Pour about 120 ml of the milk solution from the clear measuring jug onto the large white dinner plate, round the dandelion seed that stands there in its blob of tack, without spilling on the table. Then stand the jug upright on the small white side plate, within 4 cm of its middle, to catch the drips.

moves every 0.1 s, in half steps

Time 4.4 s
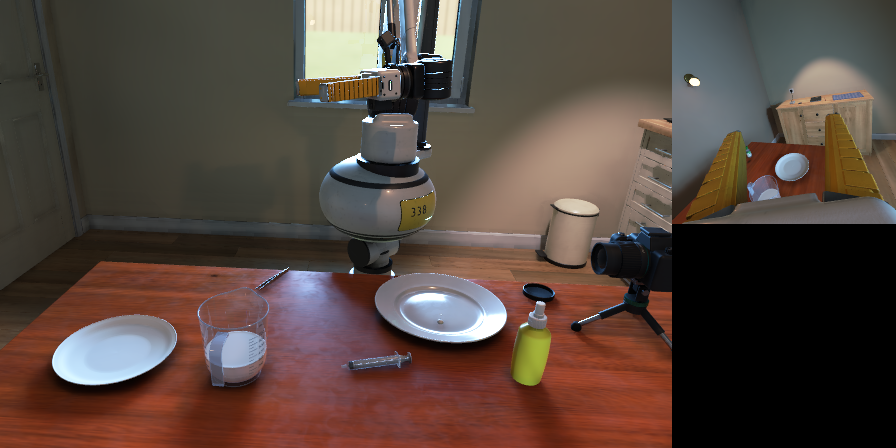C523 R486528472407507463464505593111e539450565

hold
R500504500
R500514500e500514500
R500528500e499530503
R500540500e501542502
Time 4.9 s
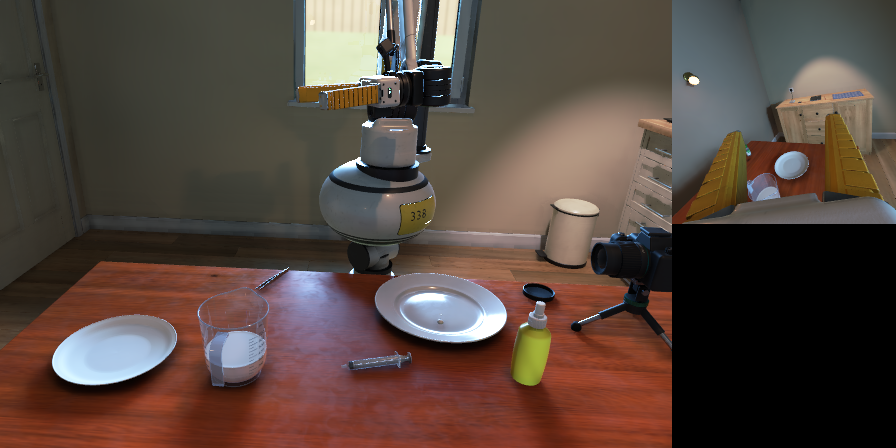C523 R486532472407507463464505593111e539453565

R500550500e501546491
R500556500e502548487
R500552500e500546489
R500546500e501544497
R500542500e501542502
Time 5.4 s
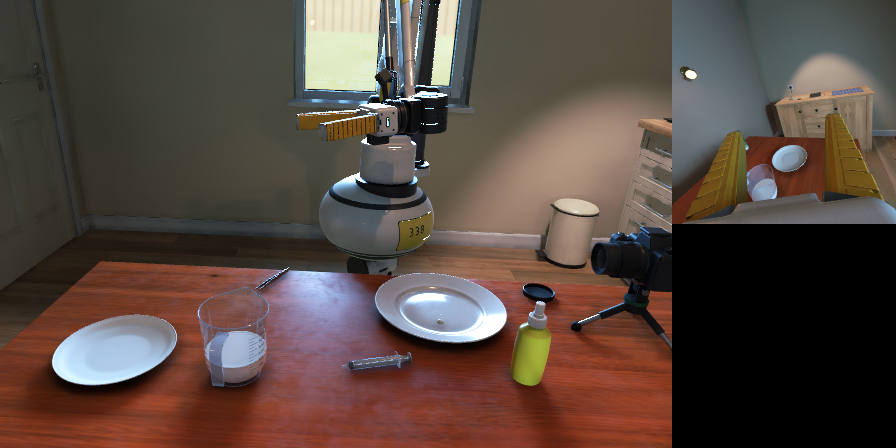C523 R486545472407507463464505593111e539465563

R500542500e499542503
R500540500e499542504
R500542500e501542502
R500542500e501542502
R500542500e501542502
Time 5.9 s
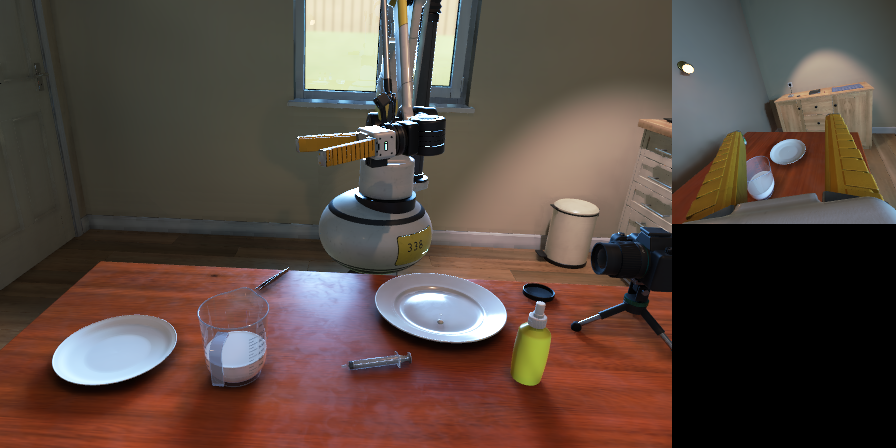C523 R486557472407507463464505593111e539476563

R500538500e499542509
R500526500e498538520
R500512500
hold
hold
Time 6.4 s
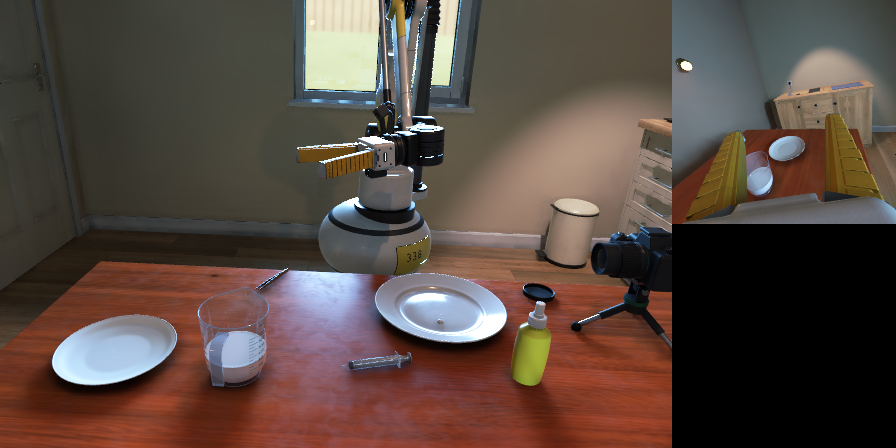C523 R486561472407507463464505593111e539483566

hold
hold
R501510485501502497500
R504520469502506495500
R504532446504512492500
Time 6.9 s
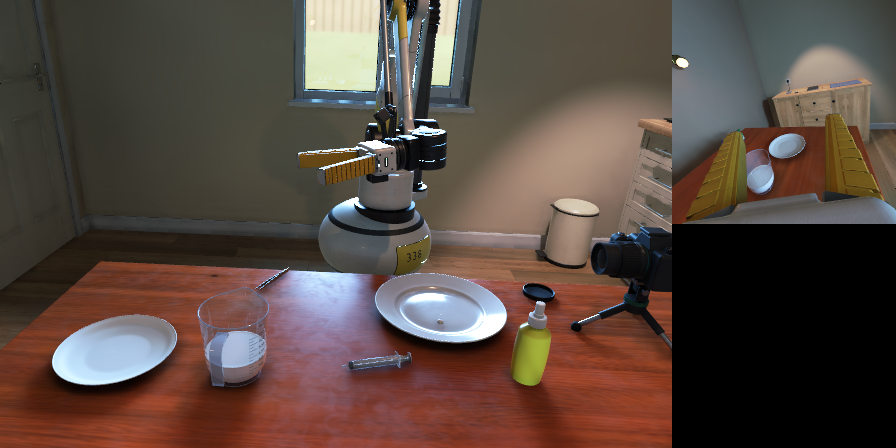C523 R487563469407509465466505594111e539484561

R507542430505516490500
R506550415506522485500
R509554410506526481500
R508554408507528477500
R510554412505530477500
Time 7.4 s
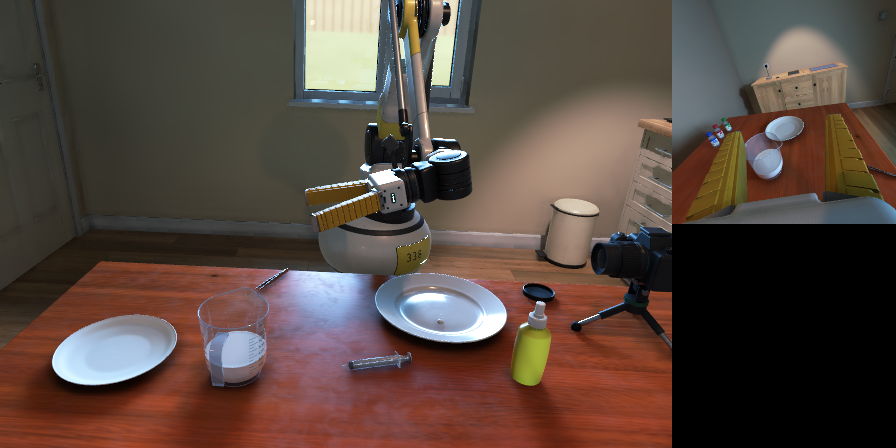C523 R489577445404525488489503599111e542493536

R508552415504530475500
R510552412504530475500
R506552415500530477500
R506558413498530477500
R500562415498526477500
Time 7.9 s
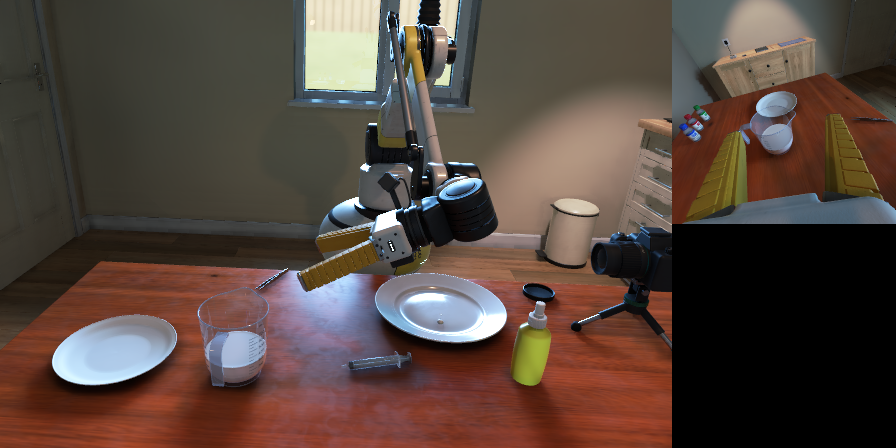C523 R491590425410542513515502599111e542512512

R496564421498524477500
R487564437497520484500
R480558456496514489500
R477546476497508491500
R478532491498504494500
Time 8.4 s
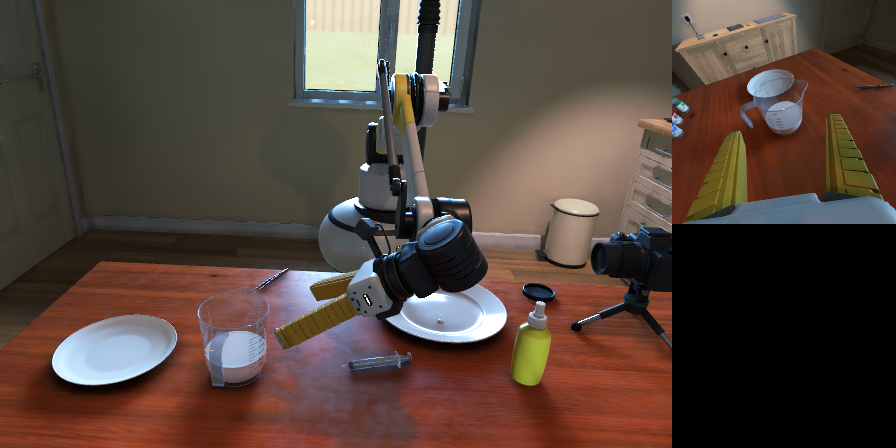C523 R486606410421555528533500594111e538534496

R485518501499502496500
R492508503
R496504501
hold
R500500500
hold
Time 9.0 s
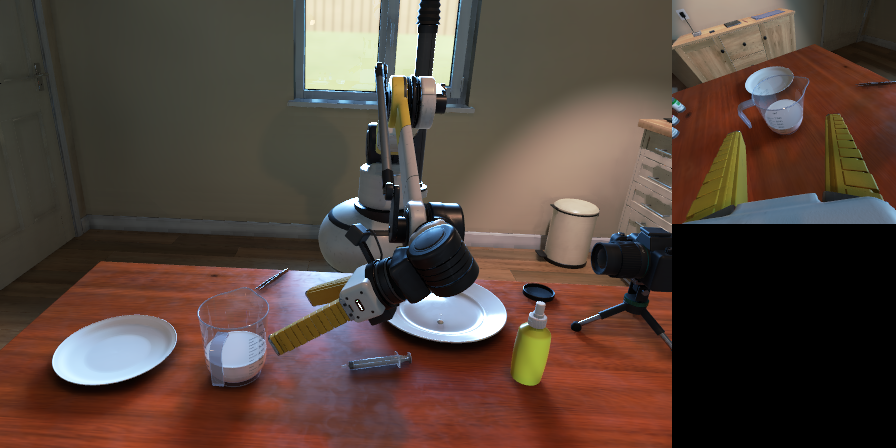C523 R485608411422556528533500594111e536535496

R498500501
R490508501
R479518505
R465532510
R456540513
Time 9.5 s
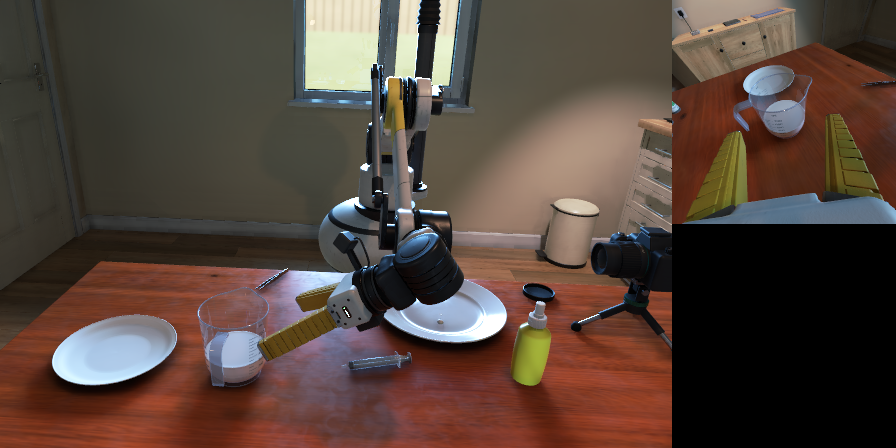C523 R480612412422556528533500594111e534536496

R445546517
R439548519
R441546518
R447540518
R457530517
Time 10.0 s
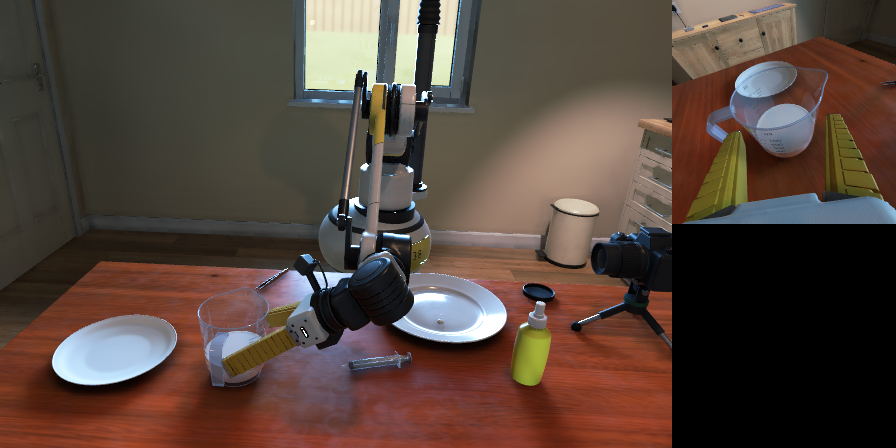C523 R465624417422556528533500594111e528539495

R464524512
R475518509
R483512506
R492506503
hold
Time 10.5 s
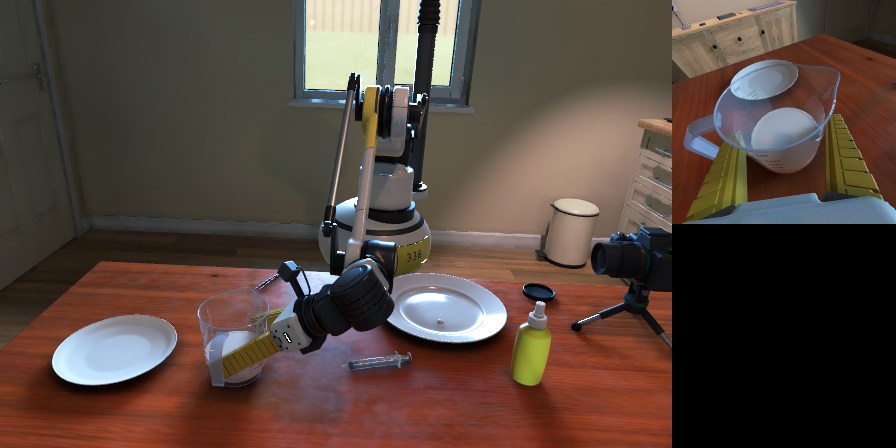C523 R460627419422556528533500594111e524540495

hold
hold
R500500500500500500460
R500500500500500500460
R500500500500500500460
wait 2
R500500500500500500490
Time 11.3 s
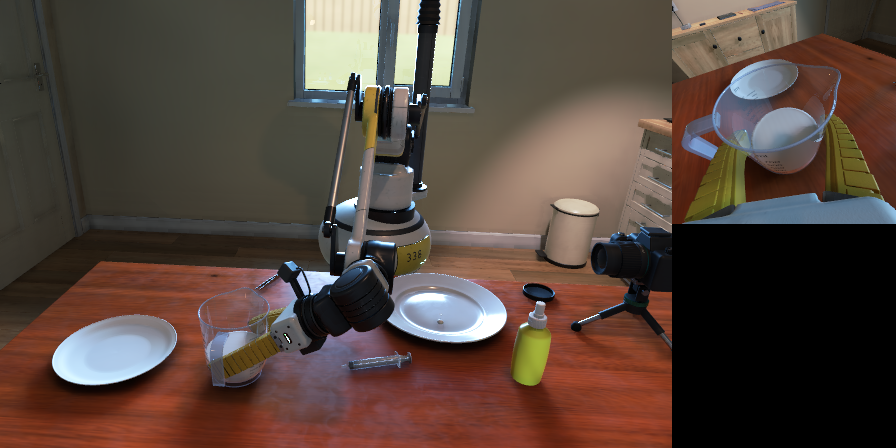C523 R460627419422556528533500594101e524540494

R500498500500500500490
R500498500500500500490
hold
hold
hold
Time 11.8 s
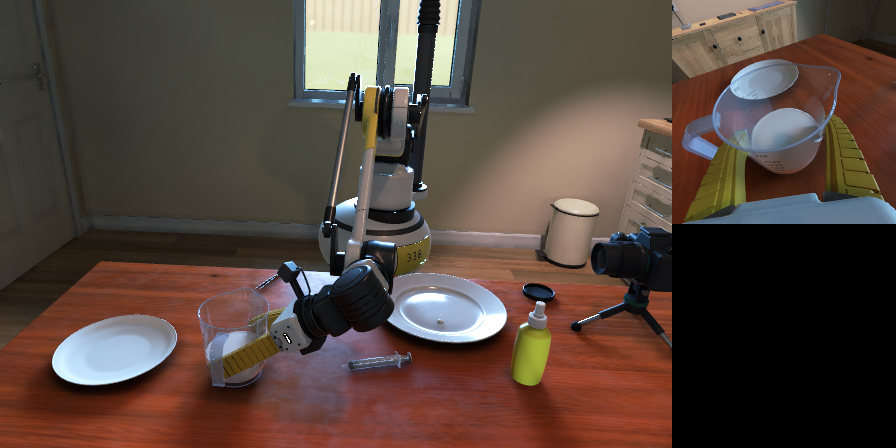C523 R460627419422556528533500594100e524540494

hold
hold
hold
hold
hold
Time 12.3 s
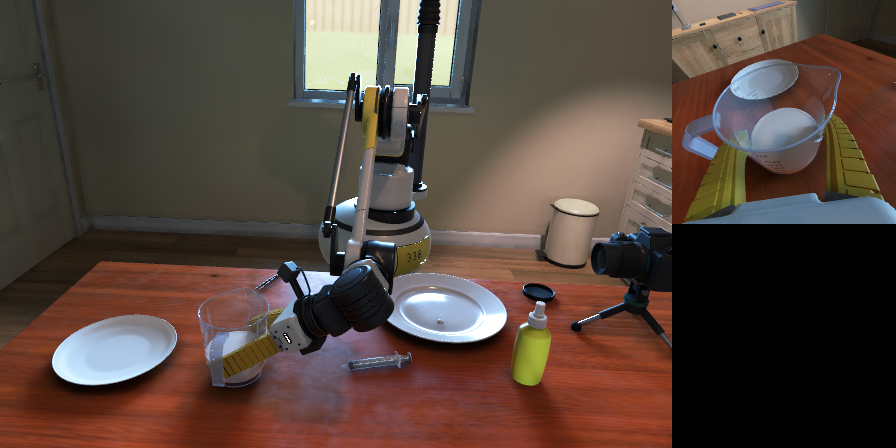C523 R460627419422556528533500594100e524540494

R502498499
hold
hold
hold
R501484502
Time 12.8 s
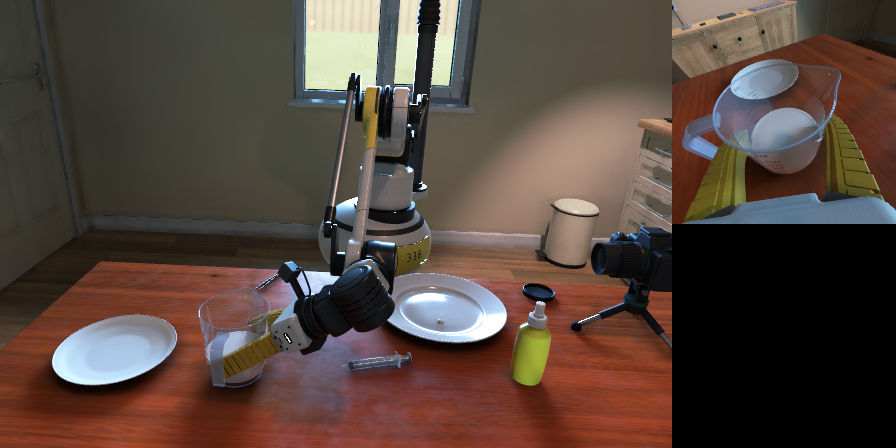C523 R460627419422556528533500594100e524540494

R503466501
R508448504
R518436504500498500500
R544436512500496500500
R571448522501492502500
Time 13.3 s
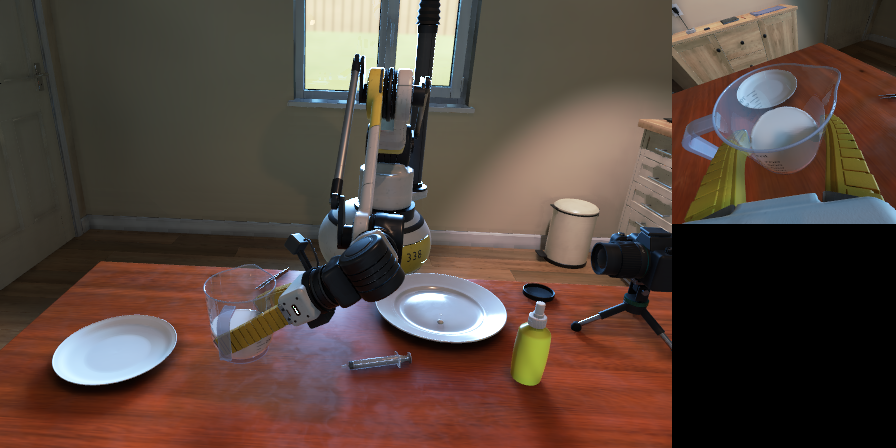C523 R465615420422556527532500595100e527530499

R590470528501488502500
R602488530501486502500
R604498532500486500500
R606500531500484500500
R605500533501484497500
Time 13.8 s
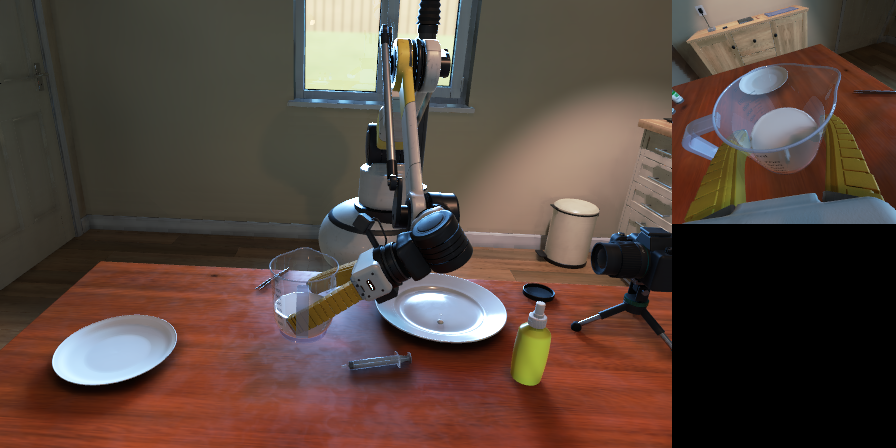C523 R490611428418555515518501598100e540517507

R606500531502482499500
R606500531502480499500
R606500531499480498500
R604500532497480497500
R606500531492480496500
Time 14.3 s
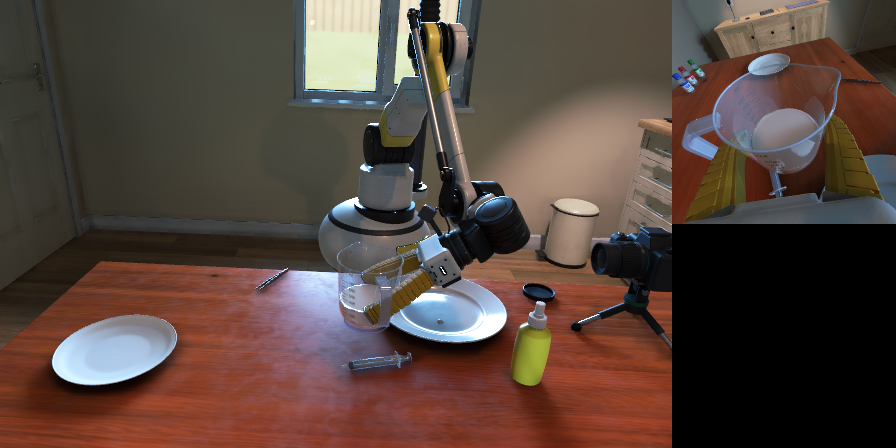C523 R518611436417556499500501600100e553509516

R605500529483480495500
R598500527476482491500
R594500527471484489500
R591500525468484486500
R584502524469486485500
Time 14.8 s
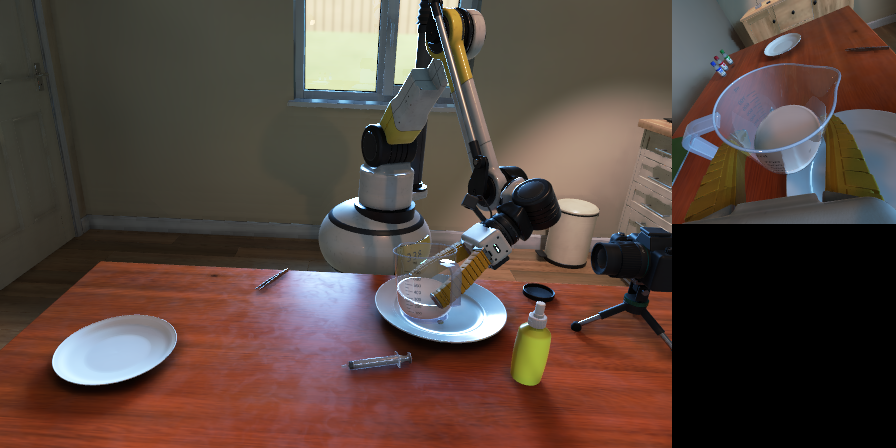C523 R544611443423558473484524596100e562502527

R584500524471486485500
R581500520474488486500
R574500519478492486500
R563500516484494491500
R552500516489494493500
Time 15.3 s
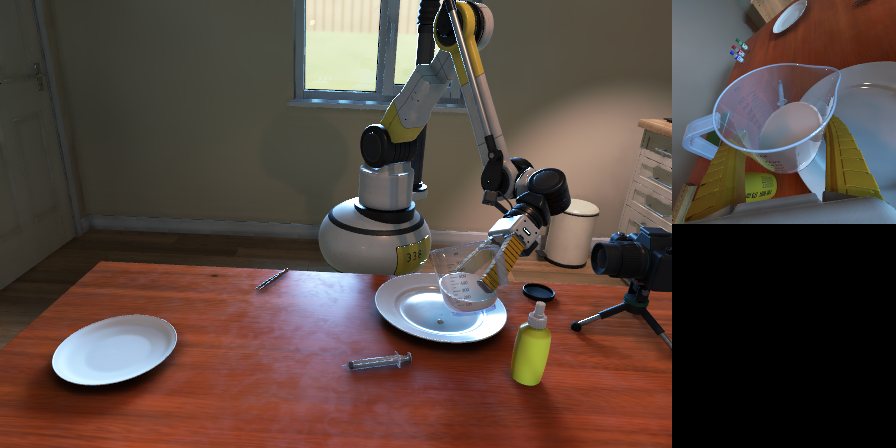C523 R564611448434558453480547586100e568499535

R536498511492496496500
R523498507495498498500
R511500502
hold
R500498500
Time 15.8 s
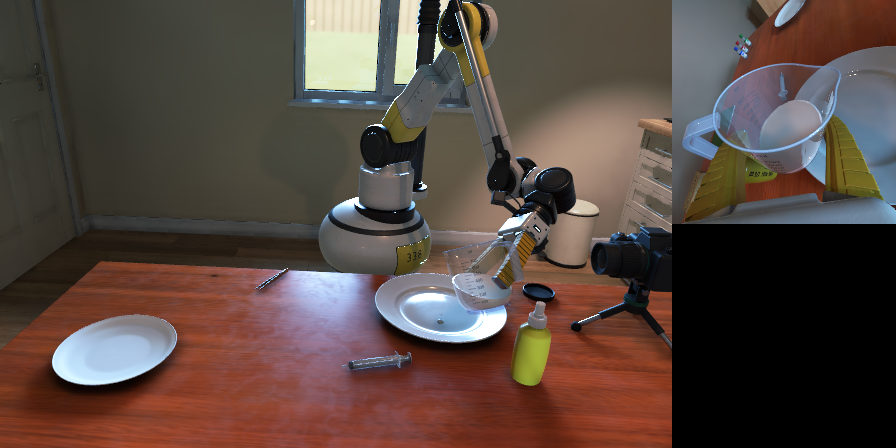C523 R570612450436557449479551584100e570499537

hold
R500498500499500498500
R502502499492500494500
R501506497484498491500
R503508497479498488500
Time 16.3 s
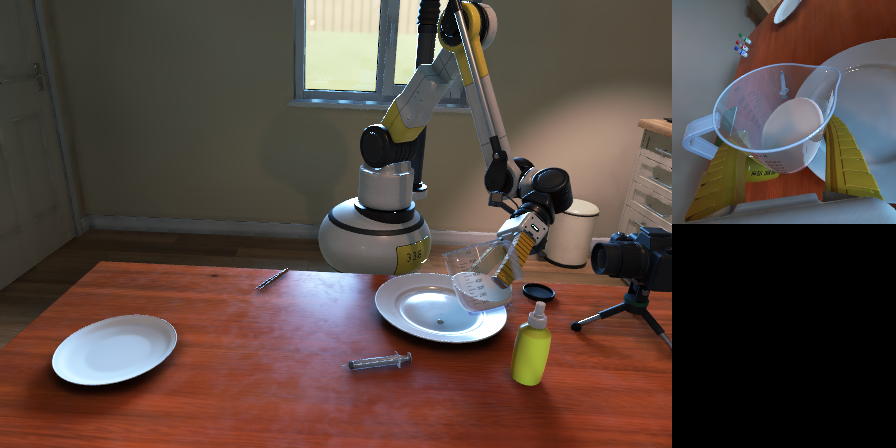C523 R570612450438557446480556581100e570499537

R501506497476500485500
R501502497476500485500
R502500499478500486500
R500498500482500489500
R501496502484500491500
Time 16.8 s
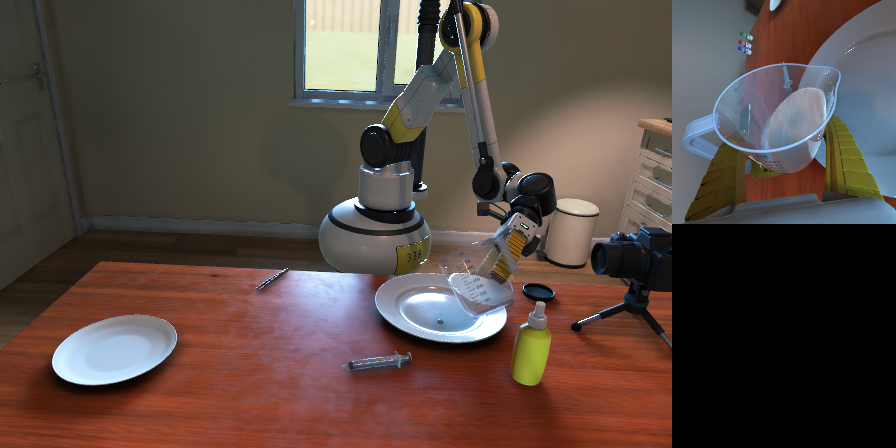C523 R570613449445551434488573567100e571500537

R500496500487500494500
R499496503490500495500
R500498500492500494500
R499496503492500496500
R499496503492500496500
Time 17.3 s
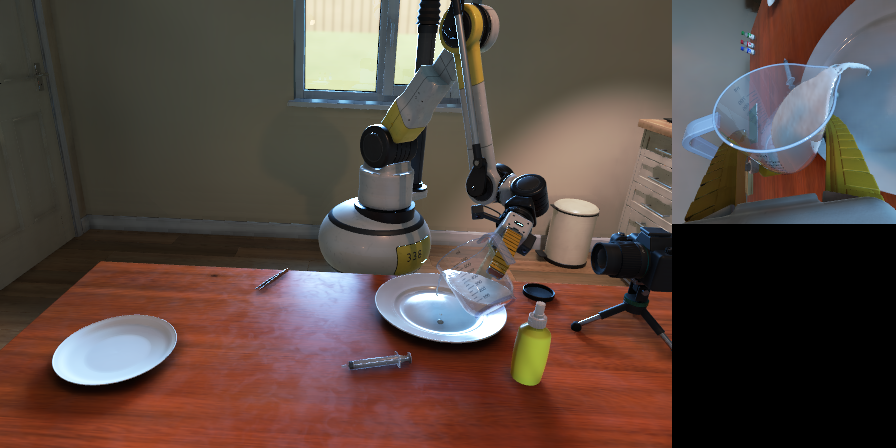C523 R570613449447548430492579560100e571500537

R501496502494500496500
R500498500494500496500
R500498500495500498500
R499498503495500498500
R499496503495500498500
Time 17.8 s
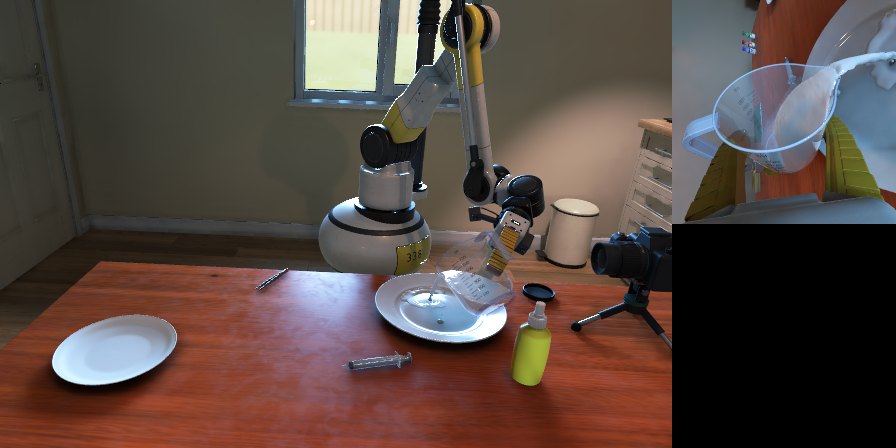C523 R570612449449546427495583555100e572500536

R501496502495500498500
R500498500495500498500
R500498500
R499498503497500499500
R501496502497500499500
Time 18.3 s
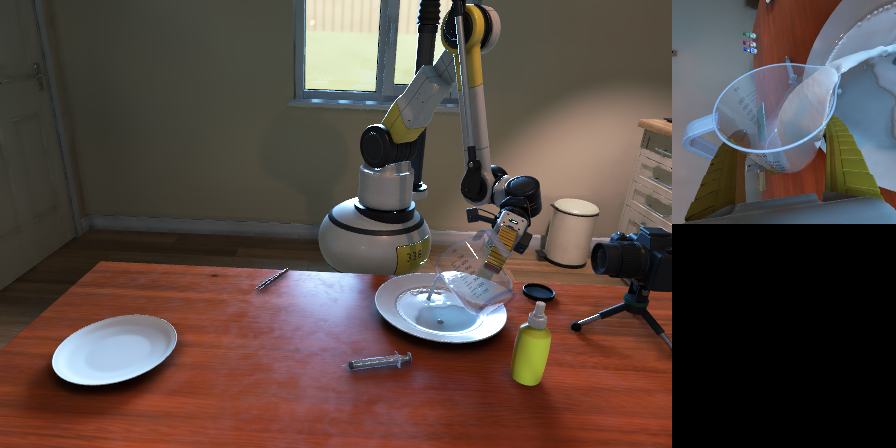C523 R570612450450544425496585552100e572500536

R501498502497500497500
R500498500
R498498501497500499500
hold
hold
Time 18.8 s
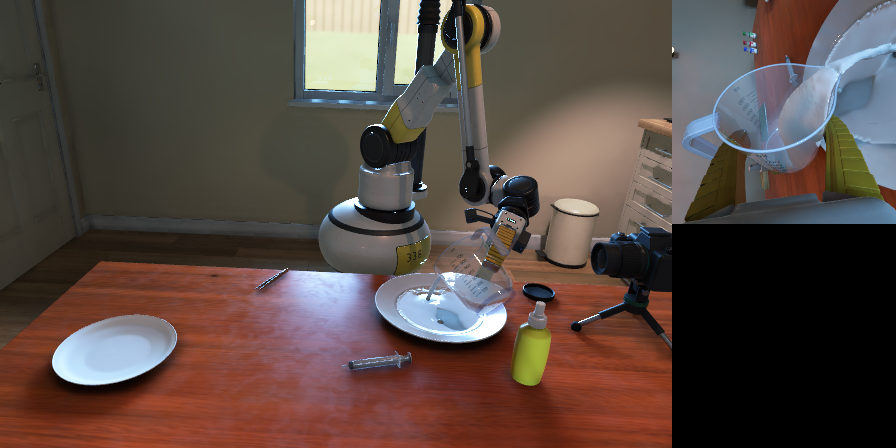C523 R569612450451543424498586550100e572500536

hold
hold
hold
hold
hold
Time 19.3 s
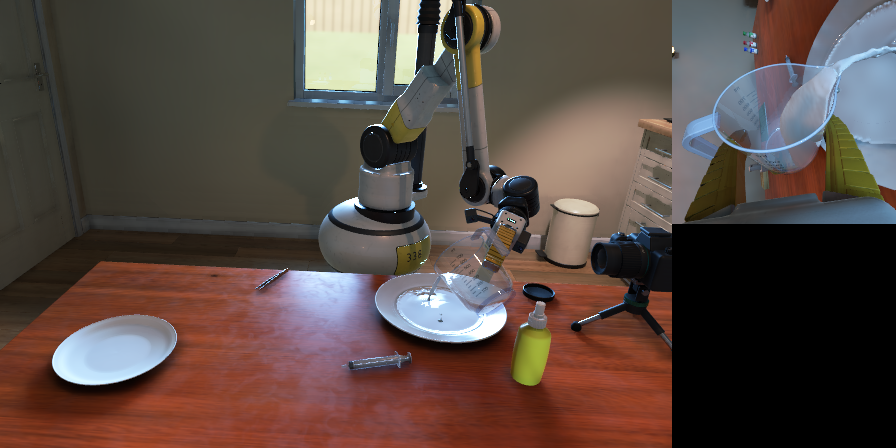C523 R569611450451543424498586550100e572500536

hold
hold
hold
R502500499501500502500
R502502499505500502500
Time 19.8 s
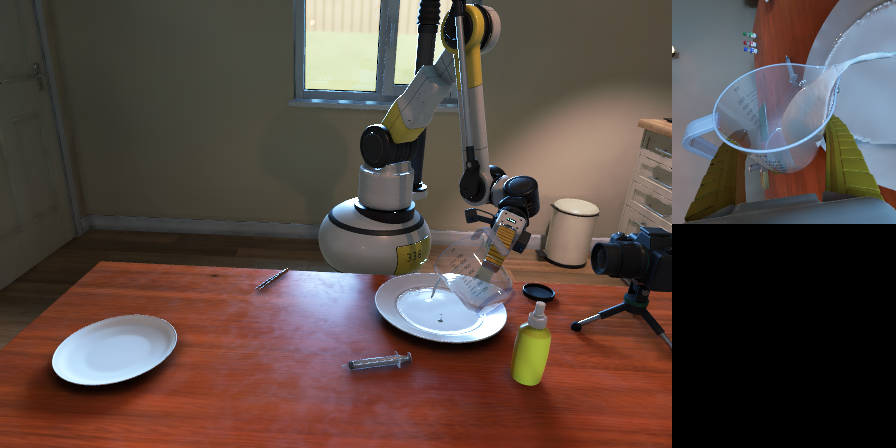C523 R569611450451543424498586550100e572500536

R502504499511500507500
R501504497518500511500
R503506497526500514500
R501506497529500517500
R500502500532500519500
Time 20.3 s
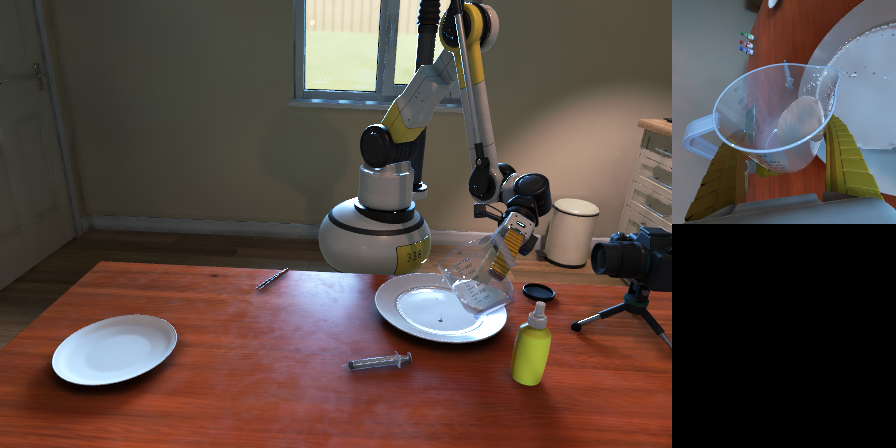C523 R570613449446550432490577564100e571500537

R498498501532500519500
R497494503532500519500
R498492505527500516500
R499490504522500514500
R499490503516500509500
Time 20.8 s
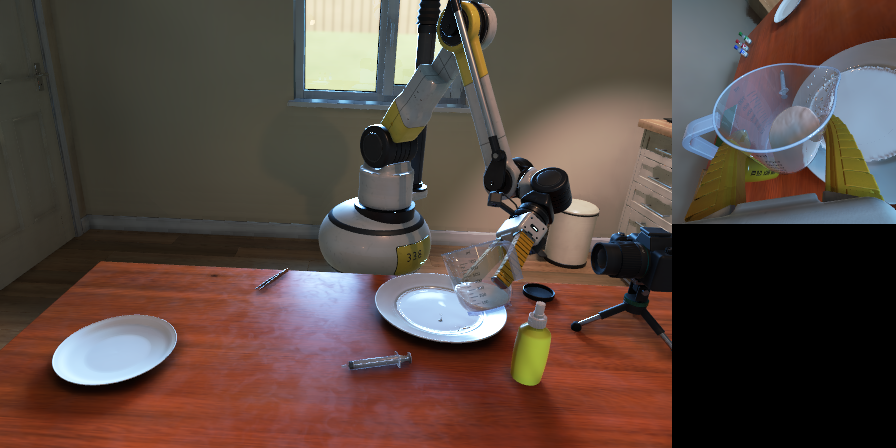C523 R570612450438557447480554582100e570499537

R499494503508500506500
hold
hold
hold
hold
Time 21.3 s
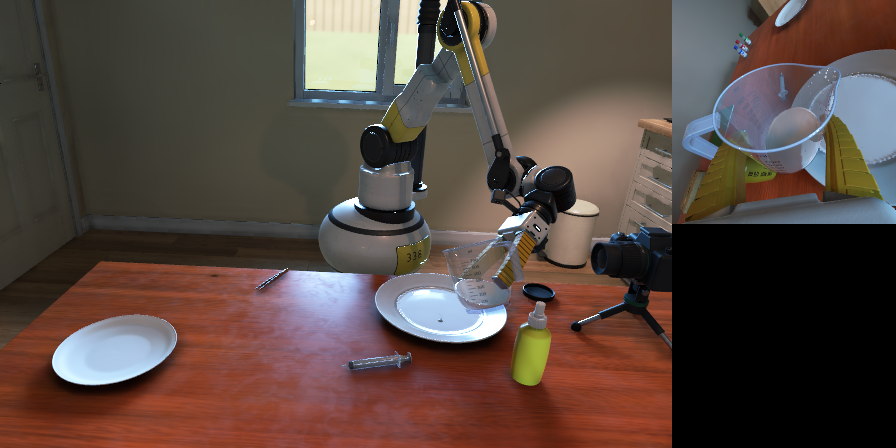C523 R569611450436558450478549584100e570499537

hold
R499502498
hold
R500500500
hold
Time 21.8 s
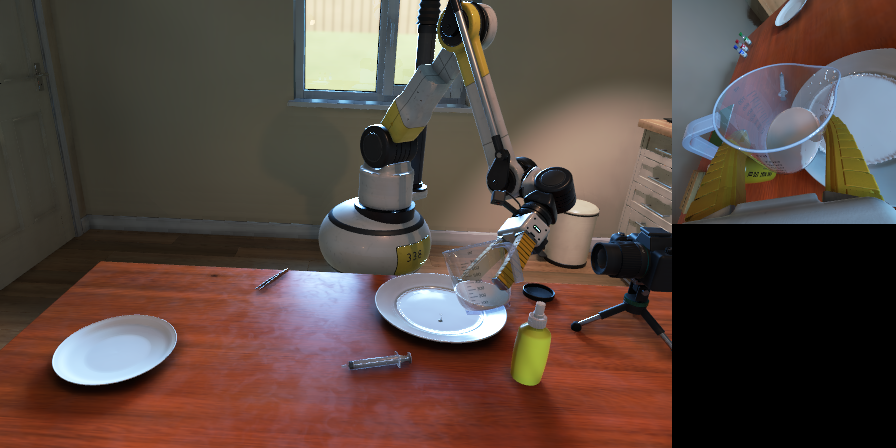C523 R569612450436558450478549584100e570499537

hold
hold
hold
hold
R485498499503500501500
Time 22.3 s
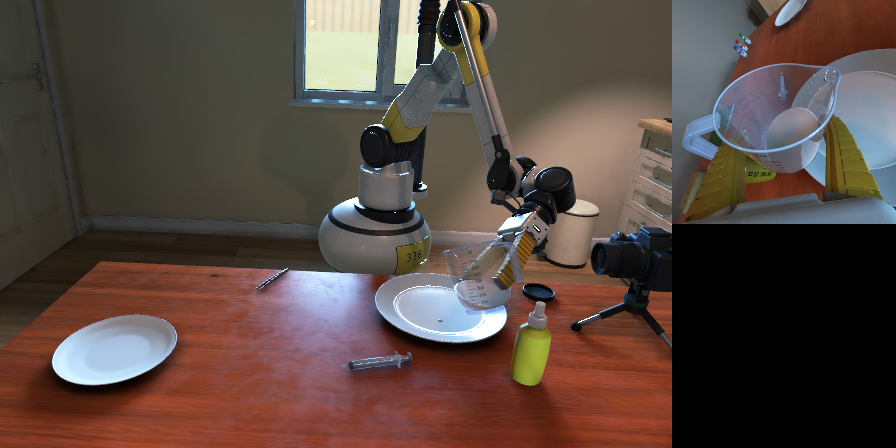C523 R569612450436558450478549584100e570499537

R467498497506500504500
R446498491511498507500
R433500489516496509500
R415500487522496514500
R402498487527494518500
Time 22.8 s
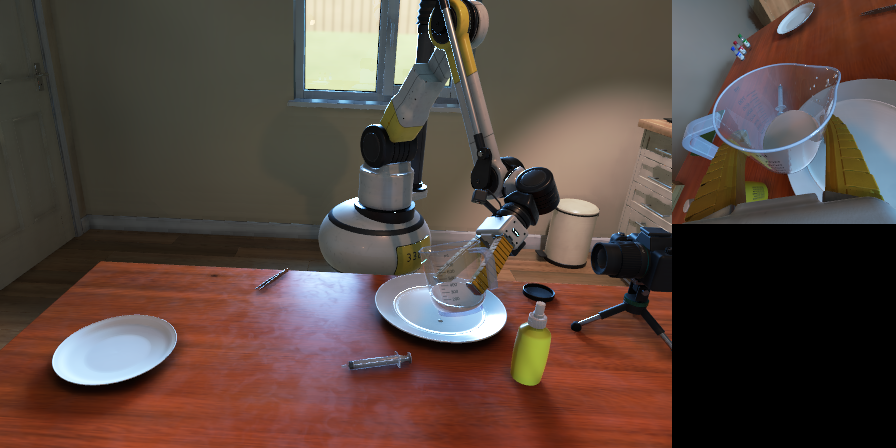C523 R554612448433559455473537589100e564498535

R398496487530494519500
R398496487531494521500
R395496486529492522500
R391498485526492521500
R388498484518492515500
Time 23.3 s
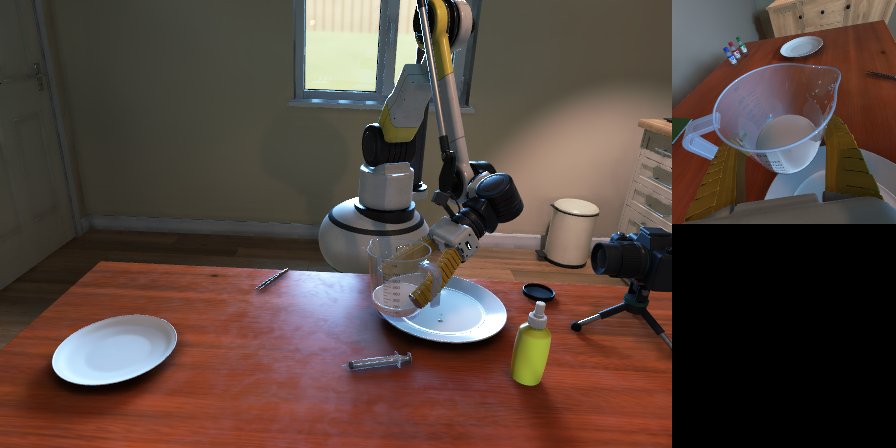C523 R527611444425557466463506593100e554499529

R388496484511490509500
R388496484504490505500
R388496484501490502500
R390498483498490501500
R388496482498488501500
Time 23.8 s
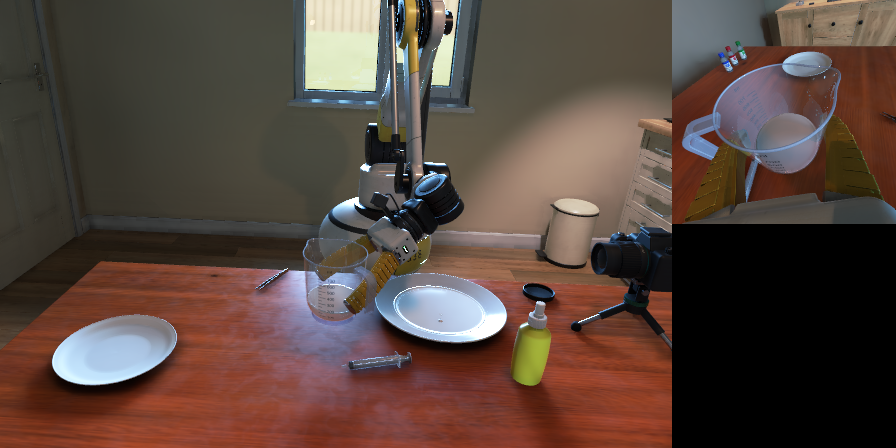C523 R497611439426556463455499589100e541498528

R388496484498488501500
R390496483498488501500
R390498483498490501500
R390498483498490501500
R392496482498490501500
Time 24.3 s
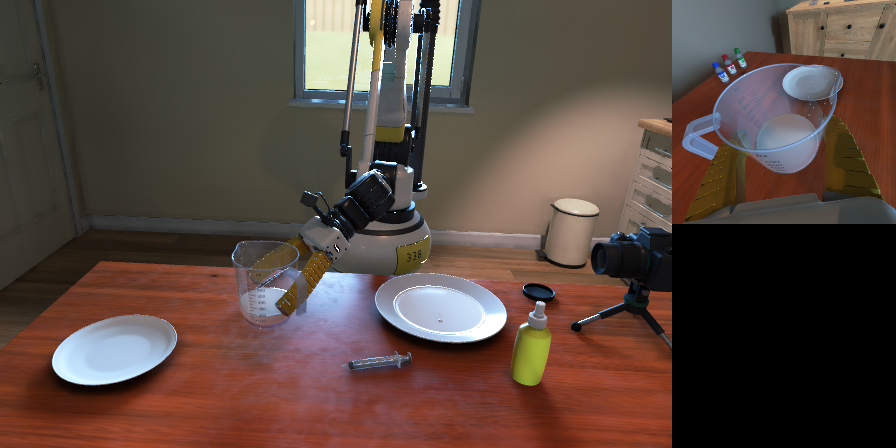C523 R468611435430556456447500585100e526498528

R390496483498490501500
R388496482500490500500
R390498481501490502500
R388496482498490501500
R390498483498492501500
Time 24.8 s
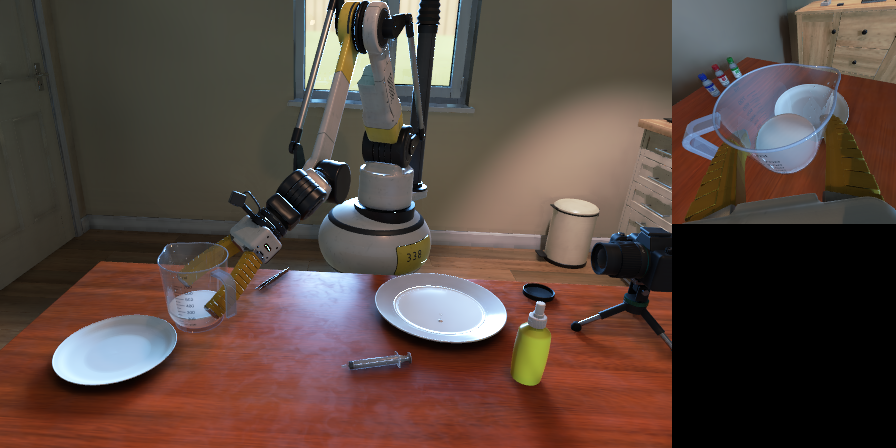C523 R439610430434556450439499579100e512501528

R390496483498492501500
R390500481498494501500
R397512483498494501500
R408528485
R437546490498496501500
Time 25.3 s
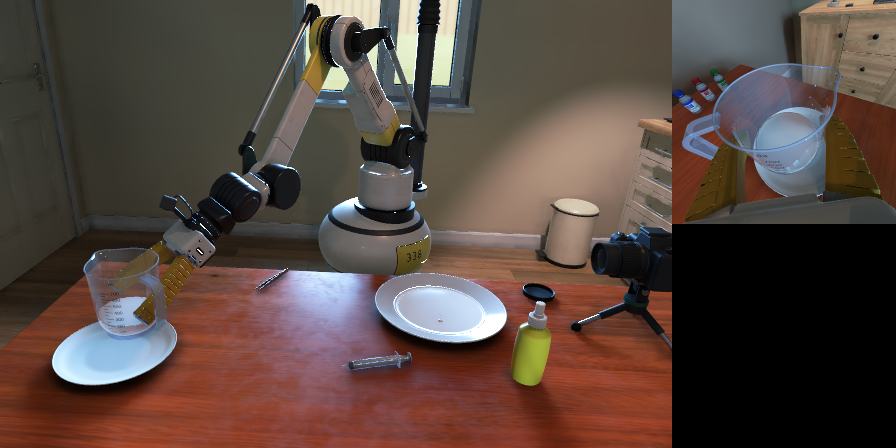C523 R411613426437556446435500576100e498510526

R466554493
R486552496
R497540499
R500526500
R500518500
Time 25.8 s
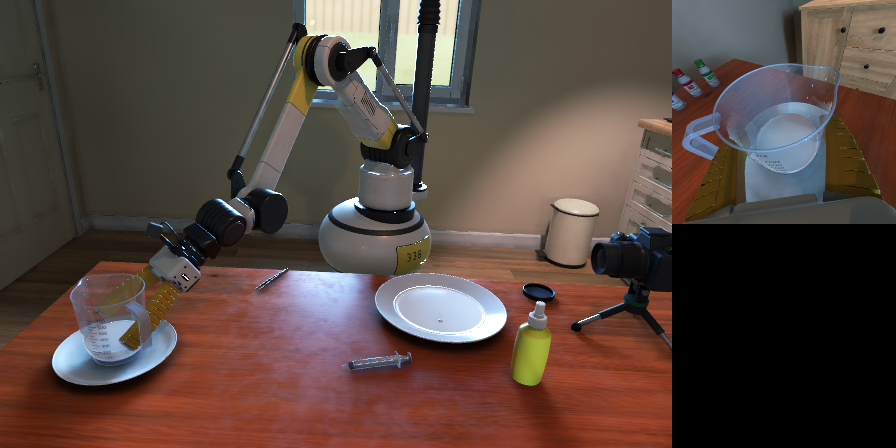C523 R406625426437555445434500575100e492518521

hold
hold
hold
R500502500500500500510
hold
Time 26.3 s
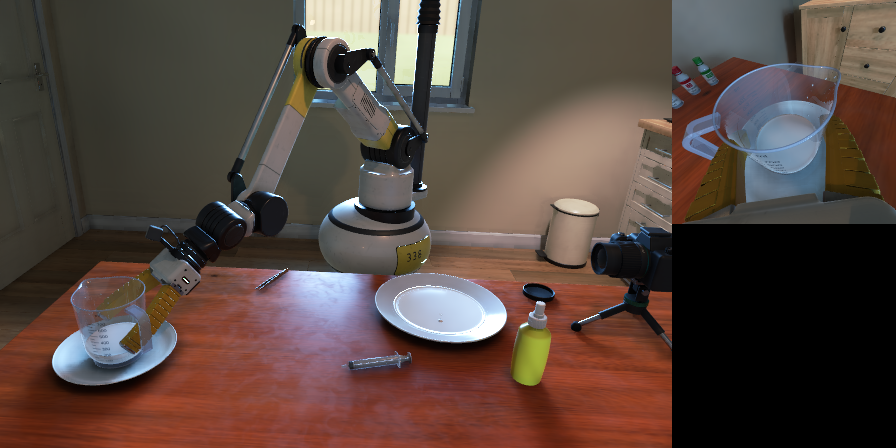C523 R406626426437555445434500575100e492519521

hold
hold
hold
hold
R509492507
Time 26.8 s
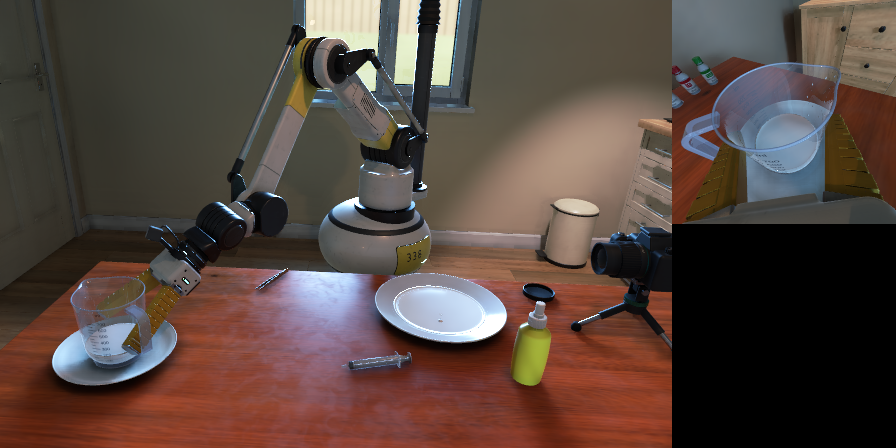C523 R406626426437556445434500575111e492519521

R520482516
R536468530
R545458537
R549444544
R549430544
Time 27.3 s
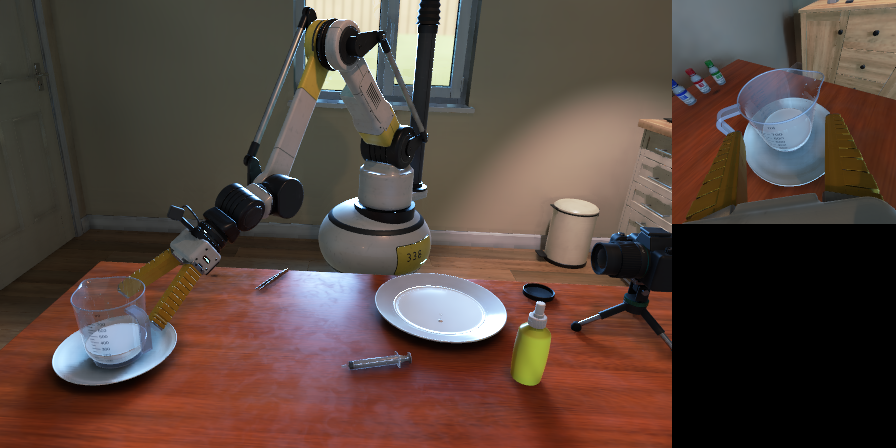C523 R416617433437555445434500575111e499508527

R540420535
R529416524
R519424517
R512436511
R508454506
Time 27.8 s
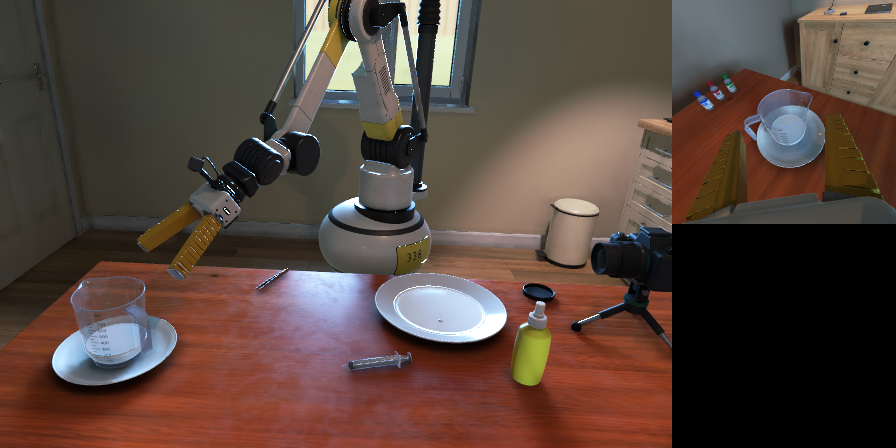C523 R423598440438556446434500575111e510494541

R505472502
R501486502
hold
R499500498
hold
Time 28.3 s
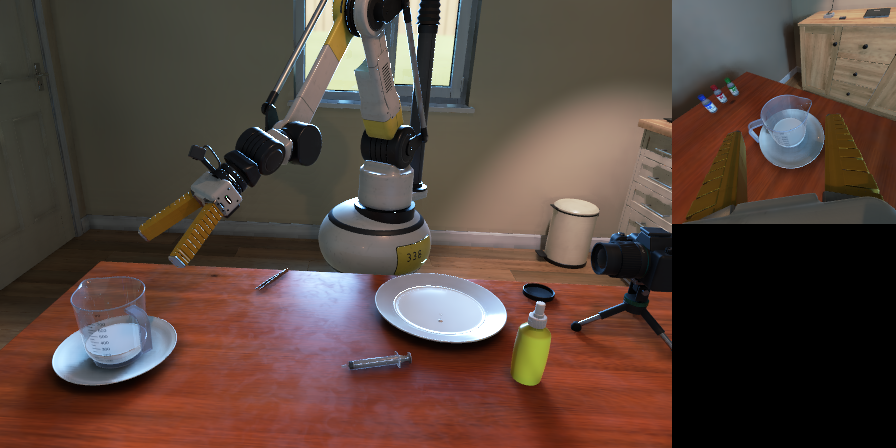C523 R424593441437556445434500575111e512493544

hold
hold
hold
hold
hold
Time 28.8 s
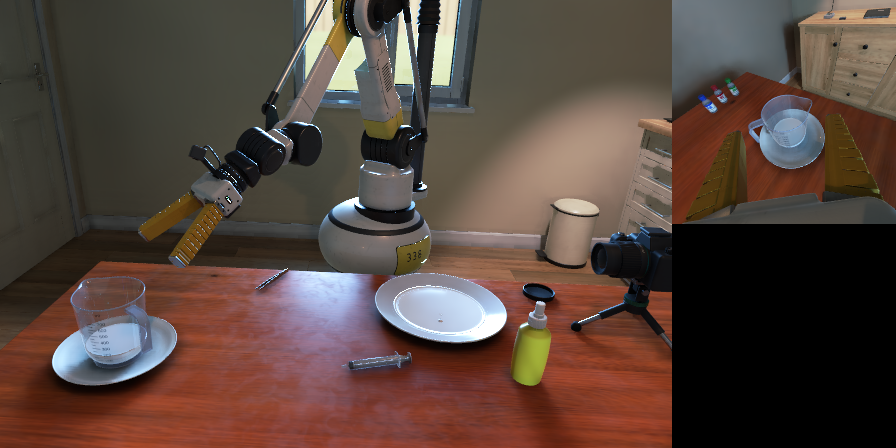C523 R424593440437556445434500575111e512493544

hold
hold
hold
hold
hold
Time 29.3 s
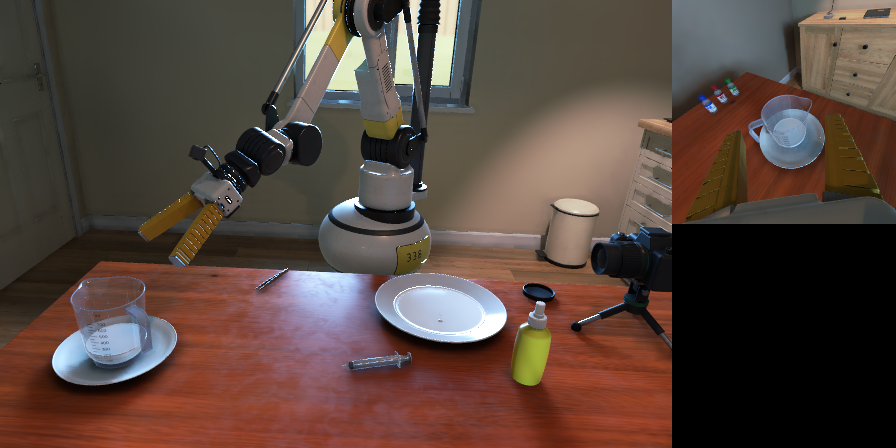C523 R424593440437556445434500575111e512493544

hold
hold
hold
hold
hold
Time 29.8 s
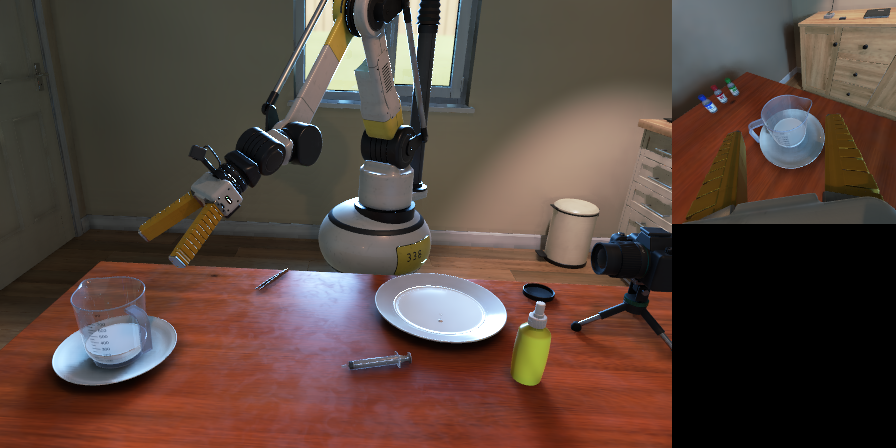C523 R424593440437556445434500575111e512493544

done
